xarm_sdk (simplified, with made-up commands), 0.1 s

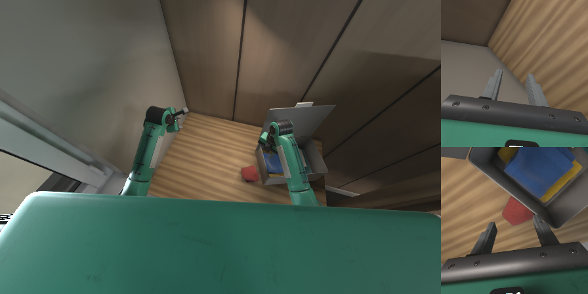R 528 -211 1015, 2 8 -100, -56 -83 -8, 64. L 635 251 1106, 57 -8 -82, -80 -24 -54, 42. Base. Head 3 58. Camera 124 4 1702, 53 3 -85, 5 -100 0
right.set_servo_cartesian([528.3, -210.9, 1015.2, -175.7, 1.9, -33.9])
right.set_gripper_position(498)
left.set_servo_cartesian([635.4, 250.6, 1106.3, -146.3, -11.4, -81.2])
left.set_gripper_position(324)
base.move(0.0, 0.0, 0.0)
head.move(3.0, 58.0)

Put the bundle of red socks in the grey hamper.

right.set_servo_cartesian([523.8, -189.5, 1012.4, -179.2, 2.9, -42.0])
left.set_servo_cartesian([635.2, 250.7, 1106.3, -146.3, -11.5, -81.2])
head.move(2.8, 57.9)
